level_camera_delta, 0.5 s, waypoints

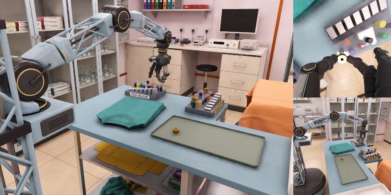R 99 414 1524, -2 100 4, -49 -4 87, 23, tips 0 -24 175, 30 97 176, 0 22 178, -30 96 176. Base. Camera 537, 0 34 94, 100 0 0

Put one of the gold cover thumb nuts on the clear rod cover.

R500506500501500500485t500514495i500500500m500479491r500500500 B500500500
